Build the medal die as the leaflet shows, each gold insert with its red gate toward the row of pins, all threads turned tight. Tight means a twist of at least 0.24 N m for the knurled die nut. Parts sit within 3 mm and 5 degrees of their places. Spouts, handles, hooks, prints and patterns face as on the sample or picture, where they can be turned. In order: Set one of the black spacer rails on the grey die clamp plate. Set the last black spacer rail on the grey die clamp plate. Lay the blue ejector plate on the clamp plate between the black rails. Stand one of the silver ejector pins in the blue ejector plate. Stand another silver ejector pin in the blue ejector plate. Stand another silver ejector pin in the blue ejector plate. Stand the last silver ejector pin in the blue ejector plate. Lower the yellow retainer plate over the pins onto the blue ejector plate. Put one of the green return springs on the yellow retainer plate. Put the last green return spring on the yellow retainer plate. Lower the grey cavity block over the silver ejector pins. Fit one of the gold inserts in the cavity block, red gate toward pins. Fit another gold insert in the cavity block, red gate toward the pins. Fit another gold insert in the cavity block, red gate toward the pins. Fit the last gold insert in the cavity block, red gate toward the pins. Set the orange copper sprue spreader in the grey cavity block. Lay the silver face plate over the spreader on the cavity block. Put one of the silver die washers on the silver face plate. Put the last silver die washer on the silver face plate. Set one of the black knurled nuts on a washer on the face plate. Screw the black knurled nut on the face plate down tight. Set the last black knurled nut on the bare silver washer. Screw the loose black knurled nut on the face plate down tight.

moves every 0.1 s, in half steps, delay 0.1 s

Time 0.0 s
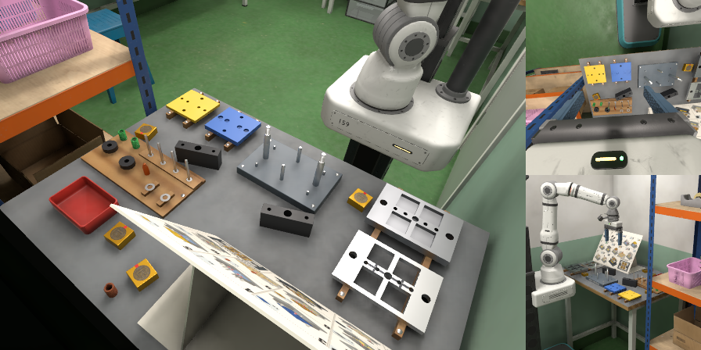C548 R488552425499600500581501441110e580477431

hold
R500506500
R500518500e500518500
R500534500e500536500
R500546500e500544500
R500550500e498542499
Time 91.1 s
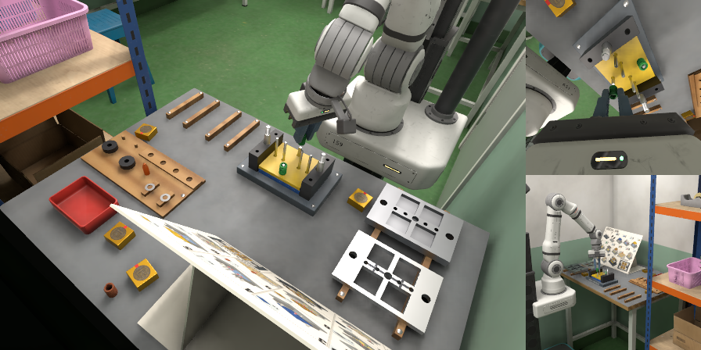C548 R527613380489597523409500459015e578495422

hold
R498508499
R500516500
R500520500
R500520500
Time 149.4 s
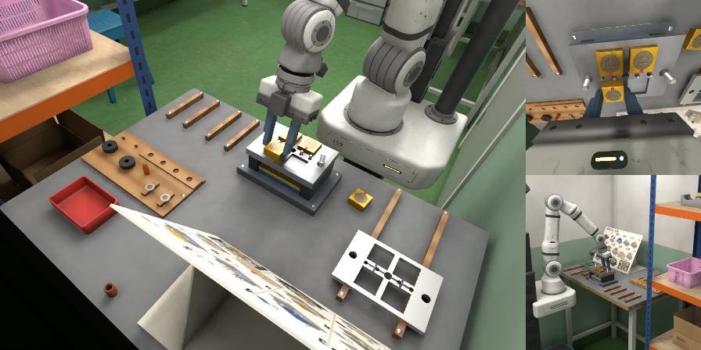C548 R513612371485596479581500442037e579494426

R501508502
hold
hold
R500498500502500501500
hold
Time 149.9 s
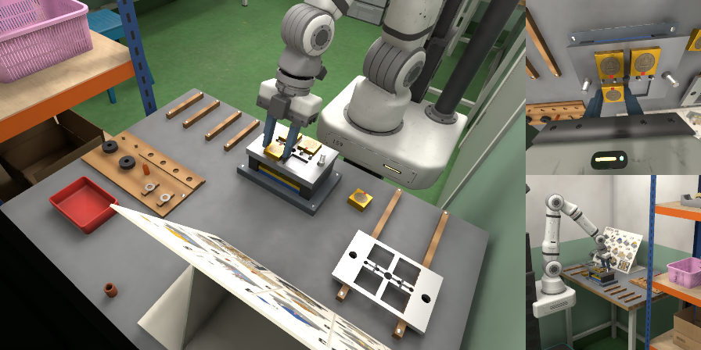C548 R513614371484596479581500442037e578495426

hold
hold
R500500500500502500510
R500500500500500500507
hold
hold
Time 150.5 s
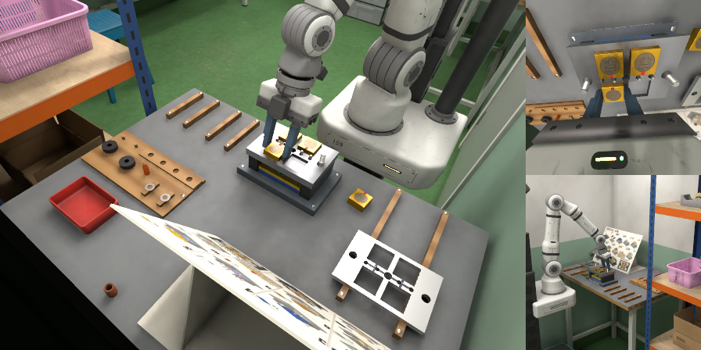C548 R513614371484597479581501442041e578495425

hold
hold
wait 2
R500480500
R502462501500504500507
R506456500500516500500
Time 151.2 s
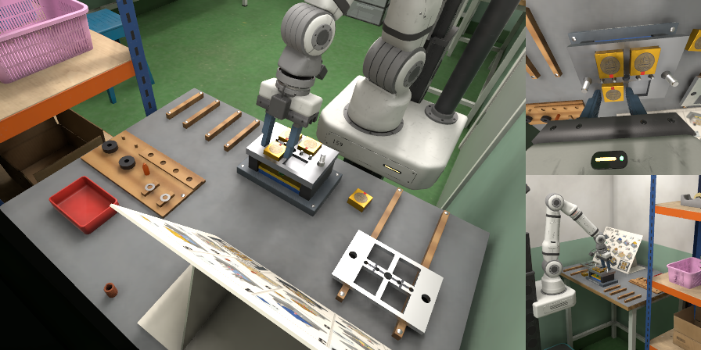C548 R513612371484597479581501442044e579494426

R511460497500530500500
R518466494500536500500
R529476493501538498500
R540488490504542493500
R549500488507546489500
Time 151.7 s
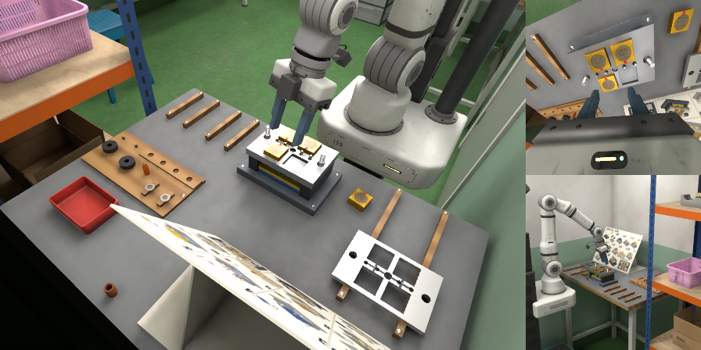C548 R517602370480597484564500423051e586494432

R556510484507552487500
R562516483505558489500
R565516482503560488500
R567516482501560488500
R565516482499560487500
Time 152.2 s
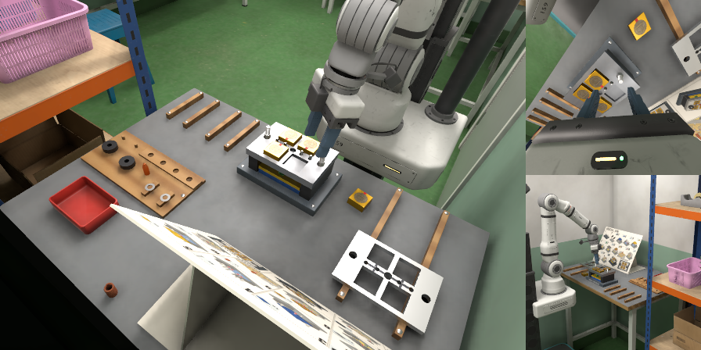C548 R533605366486599497519500402051e585494431

R565518482497560487500
R558520482497556487500
R552522485495550486500
R543528486497546489500
R534536488497546495500
